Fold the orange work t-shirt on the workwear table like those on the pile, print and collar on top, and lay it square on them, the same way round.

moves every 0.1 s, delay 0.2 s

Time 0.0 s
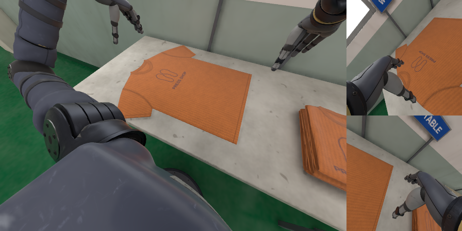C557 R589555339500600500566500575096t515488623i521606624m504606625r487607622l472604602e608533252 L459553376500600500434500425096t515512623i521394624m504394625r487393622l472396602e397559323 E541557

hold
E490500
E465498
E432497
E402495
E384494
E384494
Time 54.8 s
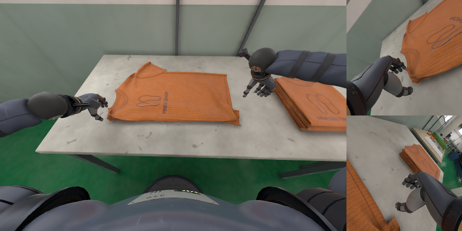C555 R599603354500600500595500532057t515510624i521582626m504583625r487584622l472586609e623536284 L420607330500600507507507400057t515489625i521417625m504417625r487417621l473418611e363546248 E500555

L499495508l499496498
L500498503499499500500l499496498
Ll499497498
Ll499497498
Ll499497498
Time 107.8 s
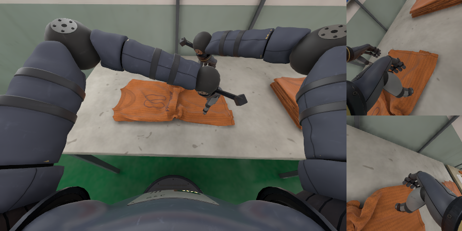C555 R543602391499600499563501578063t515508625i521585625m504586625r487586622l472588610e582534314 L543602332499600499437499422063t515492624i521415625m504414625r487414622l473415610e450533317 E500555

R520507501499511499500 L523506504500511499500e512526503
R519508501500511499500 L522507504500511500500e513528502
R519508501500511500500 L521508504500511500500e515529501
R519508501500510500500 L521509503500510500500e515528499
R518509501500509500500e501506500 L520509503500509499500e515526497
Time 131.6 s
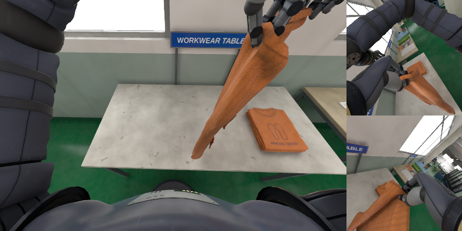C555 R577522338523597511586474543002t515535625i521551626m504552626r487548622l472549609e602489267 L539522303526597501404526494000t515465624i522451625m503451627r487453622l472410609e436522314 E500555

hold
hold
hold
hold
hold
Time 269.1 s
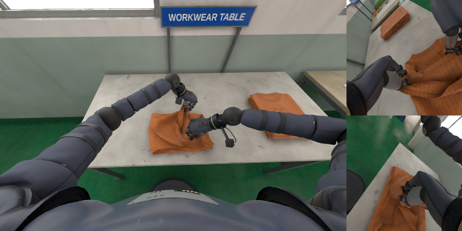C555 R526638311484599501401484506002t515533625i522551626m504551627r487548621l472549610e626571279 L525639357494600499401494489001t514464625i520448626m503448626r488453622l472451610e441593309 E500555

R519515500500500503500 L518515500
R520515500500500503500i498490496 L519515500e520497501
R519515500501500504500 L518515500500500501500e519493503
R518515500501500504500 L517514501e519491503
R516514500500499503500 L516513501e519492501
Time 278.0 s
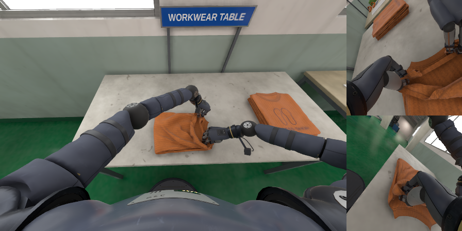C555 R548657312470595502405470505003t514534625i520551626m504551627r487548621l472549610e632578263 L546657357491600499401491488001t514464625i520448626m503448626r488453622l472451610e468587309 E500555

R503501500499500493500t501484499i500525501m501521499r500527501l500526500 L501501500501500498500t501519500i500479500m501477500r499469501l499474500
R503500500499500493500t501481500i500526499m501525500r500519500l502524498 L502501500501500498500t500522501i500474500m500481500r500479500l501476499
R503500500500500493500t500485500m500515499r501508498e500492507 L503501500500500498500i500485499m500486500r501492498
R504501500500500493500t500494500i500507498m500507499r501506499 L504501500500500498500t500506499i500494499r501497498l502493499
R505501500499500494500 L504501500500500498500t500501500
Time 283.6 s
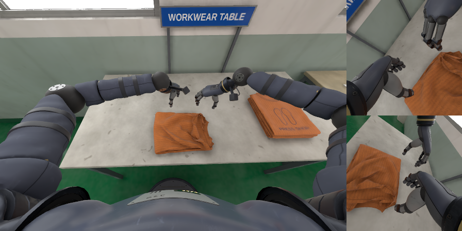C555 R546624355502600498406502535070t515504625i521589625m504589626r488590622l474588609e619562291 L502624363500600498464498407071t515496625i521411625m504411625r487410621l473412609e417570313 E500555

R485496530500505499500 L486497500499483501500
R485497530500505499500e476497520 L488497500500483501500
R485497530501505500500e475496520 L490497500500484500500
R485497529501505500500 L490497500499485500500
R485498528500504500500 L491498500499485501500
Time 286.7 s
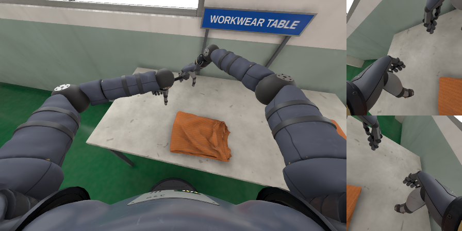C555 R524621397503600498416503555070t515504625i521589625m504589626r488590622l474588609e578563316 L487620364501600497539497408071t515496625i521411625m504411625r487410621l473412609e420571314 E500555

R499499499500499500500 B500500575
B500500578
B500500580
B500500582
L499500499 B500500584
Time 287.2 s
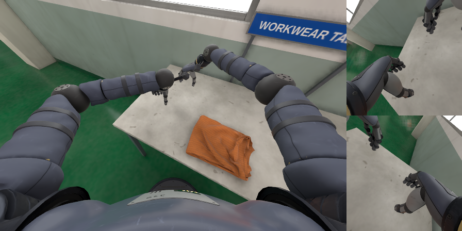C555 R524620396503600498416503554070t515504625i521589625m504589626r488590622l474588609e578563316 L487621364501600497539497408071t515496625i521411625m504411625r487410621l473412609e420571314 E500555

B500500585
B500500585
B500500585
B500500585
B500500583
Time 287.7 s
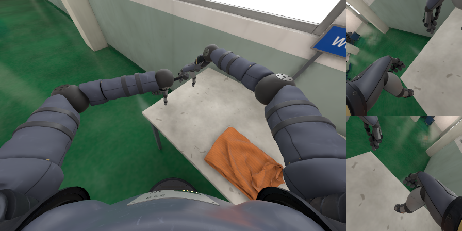C555 R524621396503600498416504554070t515504625i521589625m504589626r488590622l474588609e578563316 L487621364501600497539497408071t515496625i521411625m504411625r487410621l473412609e420571314 E500555

B500500581
B500500579
B500500577
B500500574
B500500570
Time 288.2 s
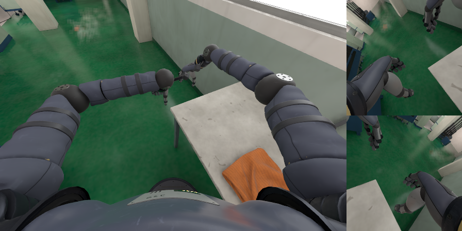C555 R524621396503600498416504554070t515504625i521589625m504589626r488590622l474588609e578563316 L487621364501600497539497408071t515496625i521411625m504411625r487410621l473412609e420571314 E500555

L501499500 B500500565
B500500561
R501500500 B500500556
B500500551
B500500546
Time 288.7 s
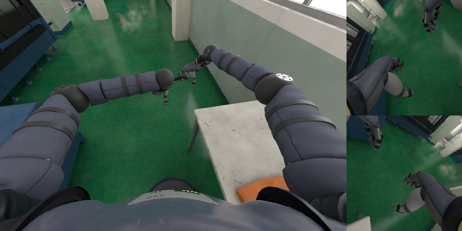C555 R524620396503600498416504554070t515504625i521589625m504589626r488590622l474588609e578563316 L487621364501600497539497408071t515496625i521411625m504411625r487410621l473412609e421571314 E500555

R501500499 B500500540
B500500534
R502500500500501500500 L501500500 B500500528
L502500500 B500500522
B500500515
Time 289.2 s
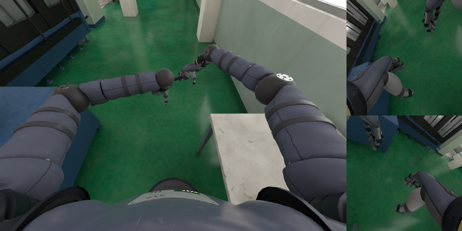C555 R524621396503600498416504554070t515504625i521589625m504589626r488590622l474588609e579563316 L487620364501600497539497408071t515496625i521411625m504411625r487410621l473412609e421571314 E500555

R501499500 B500500508
B499500503
B493500500
R501500499 B483500499
B472500500
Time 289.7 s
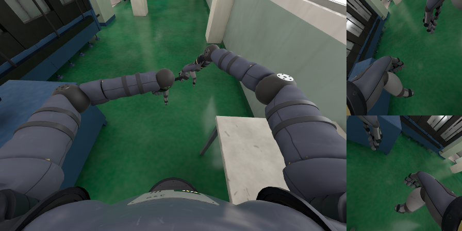C555 R524621396503600498416504555070t515504625i521589625m504589626r488590622l474588609e579563316 L488621364501600497539497408071t515496625i521411625m504411625r487410621l473412609e421571314 E500555

L500497495 B463500500
B455500500
B447500500
B441500501
B437500501
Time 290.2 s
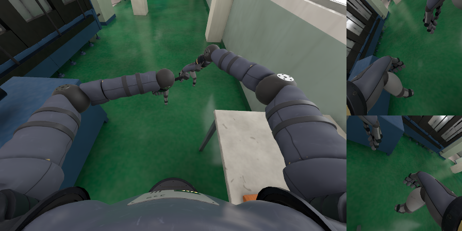C555 R524621396503600498416504554070t515504625i521589625m504589626r488590622l474588609e579563316 L488621364501600497539497408071t515496625i521411625m504411625r487410621l473412609e421571314 E500555

B434500501
B432500501
B432500501
B434500501
B437500501
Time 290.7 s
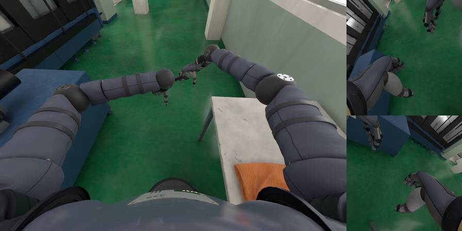C555 R524621396503600498416504554070t515504625i521589625m504589626r488590622l474588609e579563316 L488621364501600497539497408071t515496625i521411625m504411625r487410621l473412609e421571314 E500555

B441500500
B447500500
B455500500
B463500501
B472500501
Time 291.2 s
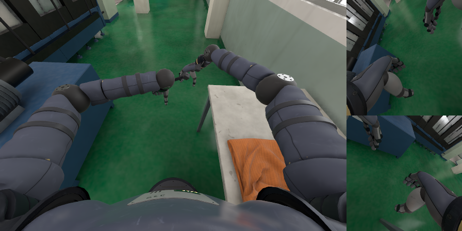C555 R524620397503600498416504555070t515504625i521589625m504589626r488590622l474588609e579563317 L488620364501600497539497408071t515496625i521411625m504411625r487410621l473412609e421571315 E500555

B481500500
B491500500
B498500495
B501500486
B501500473
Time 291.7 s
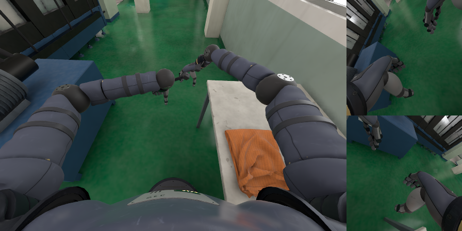C555 R524620397503600498416503555070t515504625i521589625m504589626r488590622l474588609e579563317 L488620364501600497539497408071t515496625i521411625m504411625r487410621l473412609e421571315 E500555

R502499499 L503500500 B500500461
R503498498 B500500451
B500500443
R501500500 B500500436
R501501500 L500500500500501500500 B500500429
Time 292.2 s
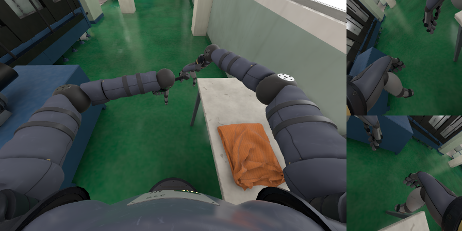C555 R525620396503600498416504555070t515504625i521589625m504589626r488590622l474588609e579563316 L488621364501600497539497408071t515496625i521411625m504411625r487410621l473412609e421571314 E500555

B500500425
B500500423
L501499499 B500500422
B500500423
B500500427
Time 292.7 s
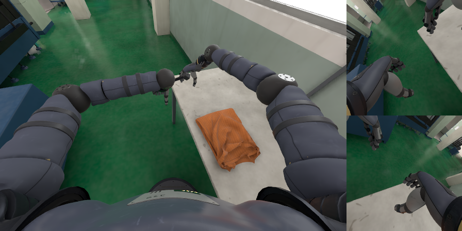C555 R525621396503600498416504555070t515504625i521589625m504589626r488590622l474588609e579563316 L488621364501600497538497408071t515496625i521411625m504411625r487410621l473412609e421571314 E500555

B500500432
B500500439
B500500447
B500500456
R498500500 B500500467
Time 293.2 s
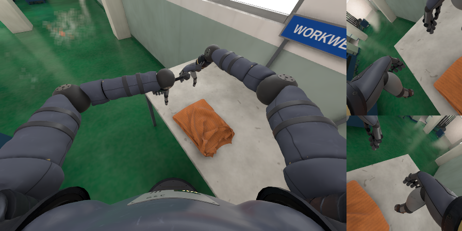C555 R525621396503600498416503555070t515504625i521589625m504589626r488590622l474588609e579563316 L488621364501600497539497408071t515496625i521411625m504411625r487410621l473412609e421571314 E500555

L498500500 B500500479
R497499500 B500500491
R497499500 L497500500500499500500
hold
hold
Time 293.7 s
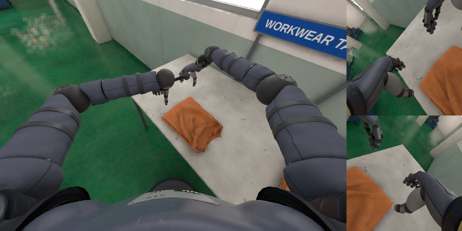C555 R524621396503600498416503555070t515504625i521589625m504589626r488590622l474588609e579563316 L488621364501600497539497408071t515496625i521411625m504411625r487410621l473412609e421571314 E500555

hold
hold
R500503500e500503500 L500503500e500503500
R499510500e500510500 L500510500e500510500
R499518500e500519500 L500518500e500518500
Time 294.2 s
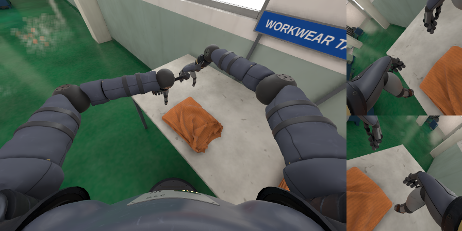C555 R524621396503600498416504554070t515504625i521589625m504589626r488590622l474588609e579563316 L488621364501600497539497408071t515496625i521411625m504411625r487410621l473412609e421571314 E500555

R500524500e500524500 L500524500e500523500
R501528500e499526500 L500528500e500526499
R501525500e499523500 L500525500e500524499
R500521500e500520500 L500520500e500520500
R499519499e500520500 L500519500e500520500
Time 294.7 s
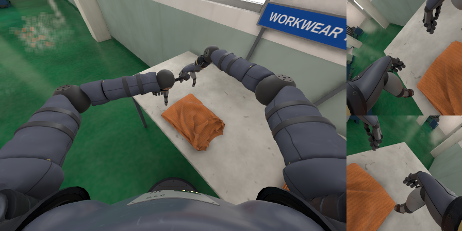C555 R524622396503600498416504554070t515504625i521589625m504589626r488590622l474588609e579564316 L488622364501600497539497408071t515496625i521411625m504411625r487410621l473412609e421572314 E500555

R500518499e500519500 L500518500e500519500
R500514500e501515500 L500514500e500515501
R500507500e501510500 Le499510501
R500501500
hold
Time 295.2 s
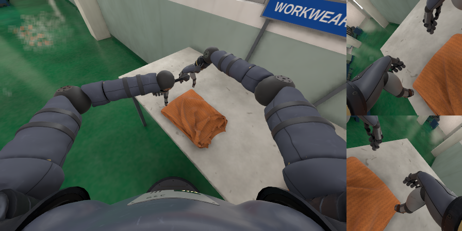C555 R524622396503600498416504554070t515504625i521589625m504589626r488590622l474588609e579564316 L488622364501600497539497408071t515496625i521411625m504411625r487410621l473412609e421571314 E500555

L500501499
hold
Rt500503500i500497500m500497500r500497500l499499500 Lt500499500i500504500m500503500r500504500l499500500
R501503500t500504500i500495500m500495500r500496500l499498500 L501503500t500492500i500505500m500505500r500505500l499502500
R501505500t500504500m500495500r500496500l499499499 L503505501t500497500i500505500m500505500r500505500l499501500
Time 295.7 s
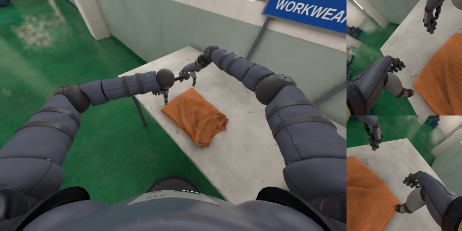C555 R524621396503600498416504555070t515504625i521589625m504589626r488590622l474588609e579564316 L488621364501600497539497408071t515496625i521411625m504411625r487410621l473412609e421571314 E500555

R501507500500501499500t500504500i500495500m500495500r500496500l499501499 L504507502499499500500t500498500i500504500m500505500r500504500l500499499
R502509500499502499500t500504500r500496500l499503498 L504508502t500498500i500503500
R502511500i500498500m500499500l499502498 L504510501499499499500l499497498
R502512500500501500500t500501500m500499500l499506498 L504512502l499492498
R501512500500502499500t500504500i500497500m500498500l499501498 L504513502499499499500t500500499i500501500
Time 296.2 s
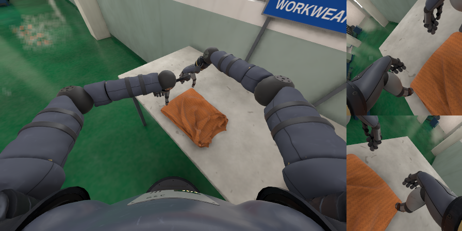C555 R525624396504600497417505556058t515510625i521582625m504583626r488584622l473582611e578565316 L489624364501600496540496408060t515492625i521417625m504417625r487417621l474417611e423573314 E500555

R502514500t500501500i501500500m500499500 L504514501t500495500i500504500m500502500
R502515499499501499500 L504515501499499500500t500499500i500501500m500501500l500504500
R502515500499502499500i500501500m500501500 L503516501499498500500t500499500i500499500m500499500
R501515500 L503516501499498499500m500499500
R501516499500501499500 L502515500e503505499
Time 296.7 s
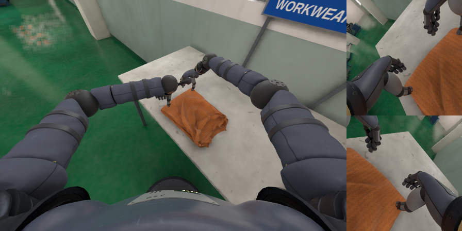C555 R526631396505600496419506558054t515513625i521581625m504581626r488582622l472584609e577568316 L491631365502600494542494409053t515487625i521420625m504419625r487417621l473411609e426577314 E500555

R500515499500501499500 L501515500e503503500
R500514499499502499500 L501514500500499499500
R501513499 L501513499499499499500
R501511500 L501511499
R500506500 L500506500
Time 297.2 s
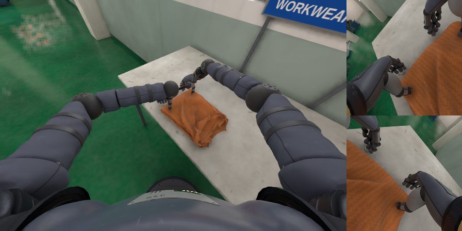C555 R526639396507600495420508560055t515512625i521582625m504582626r488582622l472584609e574572315 L492639366504600493544492410055t515488624i521418625m504418625r487417621l473416609e428580313 E500555

Rt500499500
hold
Lt501501500
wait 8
Rt499500500
hold
hold
hold
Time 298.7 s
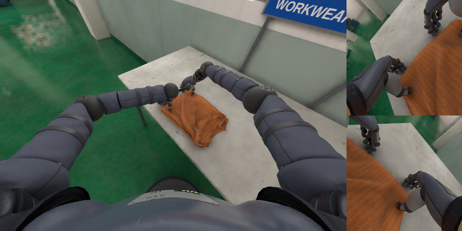C555 R526642396507600495421509560055t515512624i521582625m504582626r488582622l472584609e573574315 L493642366504600492544491411055t515488624i521418625m504418625r487417621l473416609e428581313 E500555

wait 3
Rt500500499 Lt501501501
hold
Rt500502500i500498500m500498500r500498500l500497500 Lt501499500i500502500m500502500r500502500
R501502500t500506501i500495500m500495500r500495500l500493500 L501502499t500496500i500505500m500505500r500505500l500504500
R502502499i500495500m500495500 L501502498m500505500r500505500
R503502499i500495500m500494500r500495500l500493500 L501502497t500496500i500505500m500505500r500505500
R503502499t500505500i500495500m500494500r500494500l500493500 L501502498t501496500i500505500m500505500r500505500l500503500
R502503498t500504500i500495500m500494500r500494500l500494500 L501502498t500496500i500505500m500505500r500505500l500503500
R502503498t500505500i500495500m500494500r500494500l500494500 L501503498t500496500i500505500m500505500r500505500l500503500
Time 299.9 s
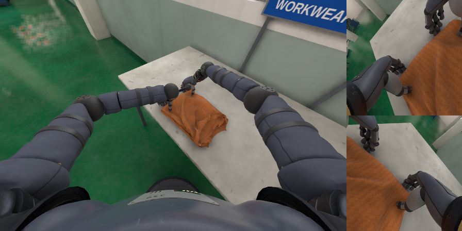C555 R527642396507600495421509560046t515515625i521576625m504576626r488577622l472577609e574574315 L493642365504600492544491411046t515485625i521423625m504424625r487422621l473420610e428581313 E500555

R503503498t500505500i500495500m500494500r500494500l500494500 L501503497t500495500i500505500m500505500r500505500l500503500
R503503499t501505500i500495500m500494500r500494500 L501503497t501495500i500505500m500505500r500505500l500503500
R503504499t500506500i500494500m500494500r500494500l501495500 L501503497t501495500i500505500m500505500r500505500l500504500
R503504498t500506500i500494500m500494500r500494500l501495500 L501503498t500495500i500505500m500505500r500505500
R503504498t500506500i500494500m500494500r500494500e505498499 L501504498t500495500i500505500m500505500r500505500l500504500
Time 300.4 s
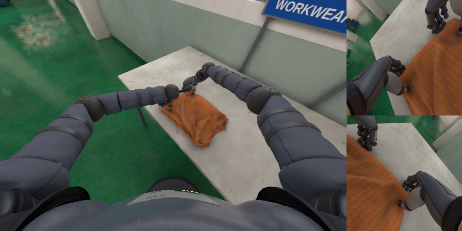C555 R528641395507600495421509560033t515520625i521569626m504567626r488567622l472567609e576574315 L494642364504600492544491411033t515479625i521431625m504431625r487431621l473424610e429582313 E500555

R503505498t500507500i500494500m500494500r500494499l500496500 L501504497t500494500i500506500m500506500r500505500l500504500
R503505498t500507499i500493499m500494499r500494499l500496500 L501504497t501494500i500506500m500506500r500505500l500504500
R503505498t500508499i500493499m500493499r500494500l500496500 L501504497t501494500i500507500m500506500r500505500l500505500
R503505498t500508499i500494499m500493499r500495500l500496500 L501504497t500494499i500508499m500506499r500505500l500505500
R503505498t500502500i500495500m500494500r500495500l500496500 L501504497t500493499i500509499m500507499r500505500l500506500
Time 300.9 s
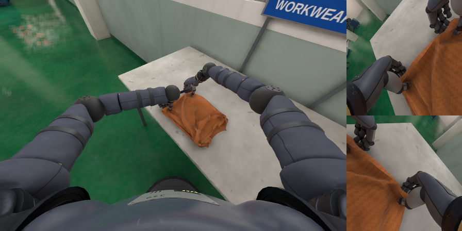C555 R529642394507600495421509560019t515526625i521561626m504559626r488558622l473560609e578573315 L494642363504600492544491411021t515474625i521437626m504439626r487438621l473430610e429582313 E500555

R504505498i500495500m500494500r500494500l500496500 L501505497i500509499m500506500r500505500l500506500
Ri500494500m500493499l500496500 L501504497t500499500i500503499m500506500r500505500l500506500
R505506498i500493499m500498498r500495500l500496500 L502504496m500507499r500505500l500506500
R506506497i500492498l500495500 L502505496m500508498r500505500l500506500
Rt501506499i500495498m501496498r500497499 L502505496t500493498i499508498m500504497r500506500l500510500
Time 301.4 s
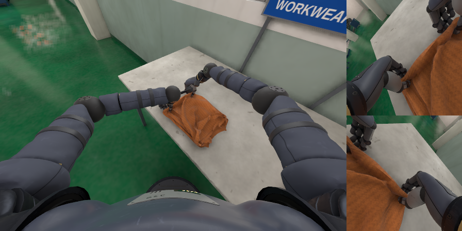C555 R530641393507600495421508560012t515528625i521556626m504553627r487551622l472554609e580573314 L495642361504600493544492411013t516471625i521442627m504445627r487446622l472439610e429582313 E500555

R505505498t501512497i499493497m501493498 L503505496t500487497i499512497m500505497
R505505498t501518495i499490496m501492497 Lt501481494i499514495m501506496
Rt501520494i498487495m500492497 Li499514495
Lt501482494m501507497
R501505499 L501504498
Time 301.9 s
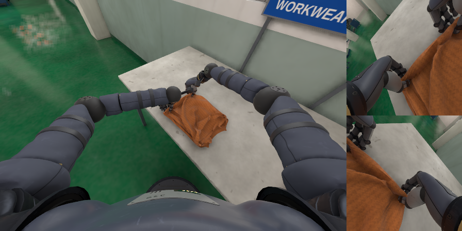C555 R531641393507600495421508560007t516531624i521554626m504552626r487548622l472549609e582573314 L495642361504600493544492411008t516468624i521443626m504447626r487451623l472451610e429582313 E500555

Rm501493497
Rt501519495
Rt501519494 Li500513496
Ri500487495m501492496 Lm500507497
Rt501519494 Li499514495
Lm500508497
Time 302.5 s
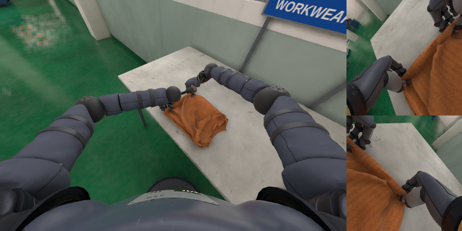C555 R531641393507600495421508560005t516532624i520554626m503551626r487548622l472549609e582573314 L495642361504600493544492411006t516467624i521444627m504447626r487451623l472451610e429582313 E500555

Lt501482495
hold
R502505499 Li499514495
R502502499 L501501497t501481494m501508496
R503497498500500501500 L501496497500500501500i499515495
R503490497501500501500 L502490497501500501500
R504484497502501502500 L502484497502501501500
R503481498502501502500 L502481497502501501500m501509496
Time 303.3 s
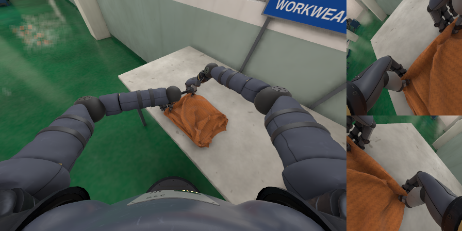C555 R531641392506600495421508560005t516532624i521553626m503551626r487548622l472549609e583572313 L495641360504600493544492411005t515466624i520445627m503448627r487452623l472451610e429582313 E500555

R503480498501500502500 L501480497502501502500
R502480498501500502500 L501481498503501502500e500489504
R502481498502500502500 L501482498t502480493e499488504
R502484498502500502500 L501484498502501501500
R502486498e508492497 L501486498
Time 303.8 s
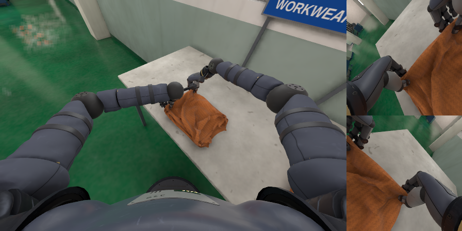C555 R532631391503600498421504561005t516532624i521553626m503551626r487548622l472549609e590568311 L496631359501600497543497410005t515467625i520446627m504449627r487452622l472451610e429578314 E500555

R501491499500500501500e504493499 L500491499
hold
R500500500
hold
hold
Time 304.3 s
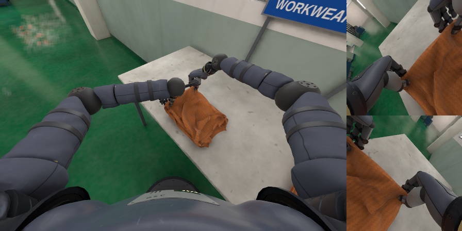C555 R533625390500600499421501561005t516532624i521553626m503551626r487548622l472549609e593565310 L497625358500600499542499409005t516467625i520446627m504449627r487452622l472451610e429574315 E500555

hold
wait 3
R502495498501501500500 L501495498501501501500
R504490496 L503490497
R507486494501502501500 L504486496501502500500
R508485493 L505484495501502500500
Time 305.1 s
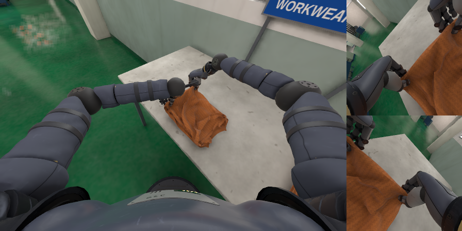C555 R533624390500600500421501561005t516532624i521553626m503551626r487548622l472549609e594565310 L497624358500600499541499409005t516467625i520446627m504449627r487452622l472451610e429574315 E500555

R508483492501502501500 L505483495501502501500
R509481492501503501500 L506482494501503501500
R510480491501503501500 L507480493502503500500
R511480490500503501500 L508479493502503500500
R512479490501503501500 L508479493501503501500
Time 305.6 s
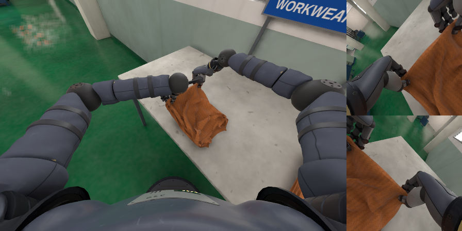C555 R537616386499600502423498564005t516532624i521553626m503551626r487548622l472549609e602560306 L499616356499600501538502407005t516467625i520446627m504449627r487452622l472451610e430571316 E500555

R512479490501502501500e517487488 L508479494501503501500e506484504
R513479489501502501500 L509479493502503500500e504480504
R513478489501503501500 L510479493502504500500e505475504
R514479488501503501500 L510480493501503501500e507471504
R514481488500503501500 L509480493501503501500e508471503
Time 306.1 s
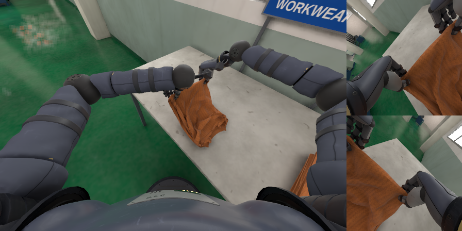C555 R543605381497600504427495568005t516532624i521553626m503551626r487548622l472549609e611554300 L504604352499600505532505405005t516467625i520446627m504449627r487452622l472451610e432563318 E500555

R514481489500503501500 L509481493501503501500e506473501
R513481490501502501500 L509482493501503500500e506473500
R512484490501502501500 L508484493501502500500e507480500
R511486491500502501500 L508485494501502500500e507481499
R510487492500502501500 L508487495501502500500e506482499
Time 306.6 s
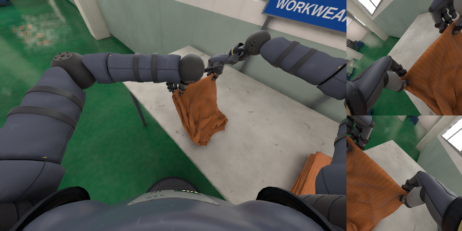C555 R551593375495600506431493572005t516532624i521553626m503551626r487548622l472549609e619550292 L509594349498600507526508404005t516467625i520446627m504449627r487452622l472451610e436548319 E500555

R509490493 L506490496501502501500e505486499
R505493497501501500500 L503493498e503490499
Le501498500
R500500500500500500500
hold
